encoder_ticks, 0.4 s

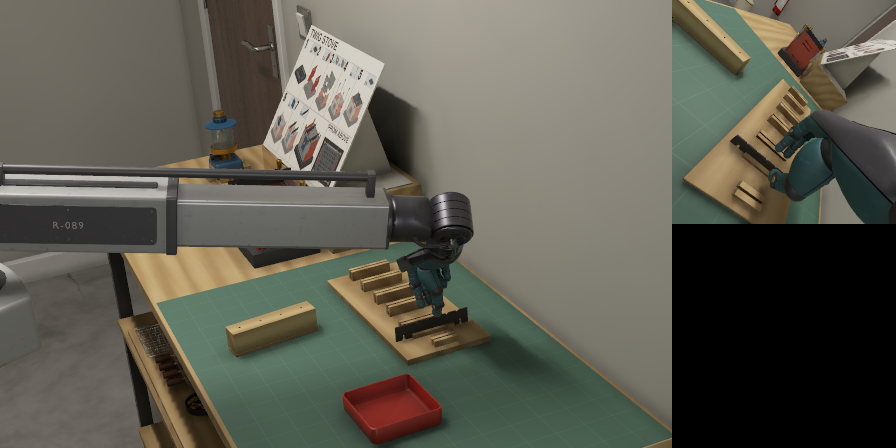R joints 38 81 301 37 -88 -113, 704 -379 67, 11 -4 -99, 37 93 0, 25, tips 15 28 122, 24 67 123, 7 67 123, -9 31 78, -18 32 70. Torso joints 706. Base. Camera -549 -1551 964, 61 68 -39, 71 -69 -9
2484,2972,301,2471,1049,764,25,15,28,122,24,67,123,7,67,123,-9,31,78,-18,32,70,706,0,0,2048

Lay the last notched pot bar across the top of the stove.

2484,2953,304,2472,1065,753,13,15,32,122,24,63,123,7,63,123,-9,31,77,-17,32,71,706,0,0,2048
